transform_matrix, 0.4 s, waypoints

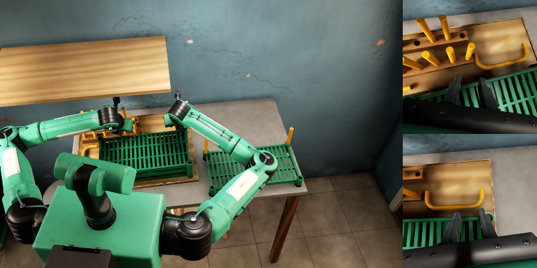R 678 -102 143, 48 19 -86, 36 -93 0, 32. L 630 104 140, 51 -10 -85, -15 -99 2, 32. Base. Camera -440 -330 1363, 66 7 -75, 10 -99 0
right matrix: 0.799 0.358 0.483 0.678 0.307 -0.934 0.185 -0.102 0.517 0.000 -0.856 0.143; gripper: 0.032
left matrix: 0.846 -0.152 0.511 0.630 -0.119 -0.988 -0.096 0.104 0.520 0.020 -0.854 0.140; gripper: 0.032
base: 0.000 0.000 0.000

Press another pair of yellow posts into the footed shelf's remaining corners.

right matrix: 0.736 0.556 0.386 0.690 0.493 -0.831 0.257 0.046 0.463 0.001 -0.886 0.140
left matrix: 0.888 -0.003 0.460 0.649 -0.004 -1.000 0.001 0.207 0.460 -0.003 -0.888 0.141
